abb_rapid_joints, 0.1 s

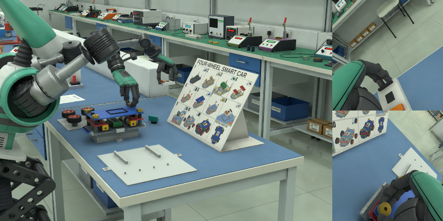R joints 147 20 -115 103 104 -106 146, 501 -104 112, 0 0 -100, 23 -97 1, 17, tips 15 31 124, 24 62 125, 6 64 125, -10 43 56, -22 41 51. L joints 122 15 -101 38 89 -63 25, 797 163 123, 0 1 -100, -100 -1 0, 59, tips 15 -10 125, 24 -84 125, 6 -84 125, -10 -43 56, -22 -42 51. Torso joints 113. Base. Camera -175 -1779 583, 43 86 -27, 89 -45 -1
T_ROB_R: MoveAbsJ [147.0,20.4,-114.9,102.9,103.7,-106.3,146.0], vmax, fine, tool0;
T_ROB_R: g_MoveTo 16.8;
T_ROB_R: Set_thumb [14.6,30.8,123.8];
T_ROB_R: Set_index [24.0,61.6,125.3];
T_ROB_R: Set_middle [6.1,63.5,124.9];
T_ROB_R: Set_ring [-10.3,42.8,56.2];
T_ROB_R: Set_little [-21.8,41.3,51.3];
T_ROB_L: MoveAbsJ [122.5,15.4,-101.0,37.8,88.9,-62.7,25.1], vmax, fine, tool0;
T_ROB_L: g_MoveTo 58.9;
T_ROB_L: Set_thumb [14.7,-10.0,124.5];
T_ROB_L: Set_index [24.2,-84.1,125.4];
T_ROB_L: Set_middle [6.0,-83.9,125.1];
T_ROB_L: Set_ring [-10.3,-42.9,56.0];
T_ROB_L: Set_little [-22.0,-42.2,50.6];
Set_torso [112.7];
Set_base [0.0,0.0,0.0];

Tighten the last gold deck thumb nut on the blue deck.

T_ROB_R: MoveAbsJ [147.1,20.2,-114.8,102.6,104.1,-106.6,146.3], vmax, fine, tool0;
T_ROB_R: g_MoveTo 18.1;
T_ROB_R: Set_thumb [14.5,30.1,123.7];
T_ROB_R: Set_index [24.0,62.3,125.2];
T_ROB_R: Set_middle [6.1,64.3,124.8];
T_ROB_R: Set_ring [-10.4,41.5,56.0];
T_ROB_R: Set_little [-21.2,41.1,52.1];
T_ROB_L: MoveAbsJ [122.5,15.5,-101.0,37.9,88.8,-62.7,25.2], vmax, fine, tool0;
T_ROB_L: g_MoveTo 44.2;
T_ROB_L: Set_thumb [15.5,-27.3,122.6];
T_ROB_L: Set_index [23.4,-76.7,124.9];
T_ROB_L: Set_middle [5.9,-74.6,123.1];
T_ROB_L: Set_ring [-10.7,-42.3,55.8];
T_ROB_L: Set_little [-21.3,-41.3,51.1];
Set_base [0.1,0.0,0.0];
